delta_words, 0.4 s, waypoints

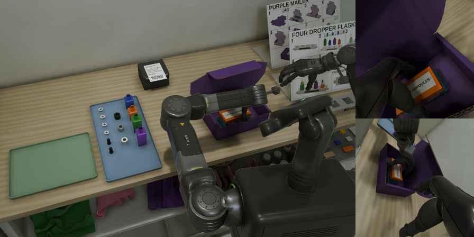R 472 866 986, -16 97 19, -98 -18 8, 92, tips 15 -8 124, 21 97 127, 4 101 125, -12 101 121, -28 101 104. L 258 989 959, -1 100 3, 39 3 -92, 93, tips 15 8 124, 21 -100 126, 4 -101 126, -13 -102 122, -27 -100 105. Base. Camera 1838, 1 73 68, 100 -2 0

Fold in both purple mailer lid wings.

R right 0 open 1t500499499i500505498m500499500r500500500l500500500 L up 23 near 4 open 1t500501500i500499500m500500500r500500500l500499500 B500500500
